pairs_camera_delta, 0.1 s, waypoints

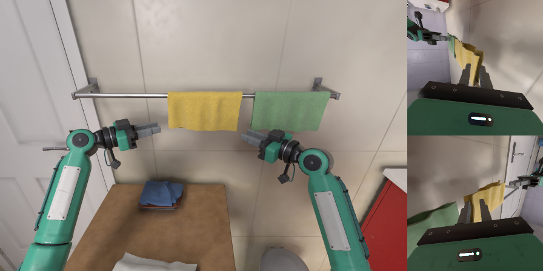R 142 -1 641, -70 -33 63, -71 41 -57, 22. L -158 -26 650, 88 -24 40, -47 -47 75, 22. Base. Head 0 28. Camera 1459, 0 -88 -47

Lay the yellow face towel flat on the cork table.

R: position x=+0 y=-1 z=+2 rotation rx=+0.6 ry=+0.4 rz=+0.0 grip=-6 | L: position x=+0 y=-1 z=+2 rotation rx=-0.6 ry=+0.9 rz=+0.5 grip=-6 | base forward=+1 left=+0 turn_left=+0.0 | head pan=+0.0 tilt=+0.1
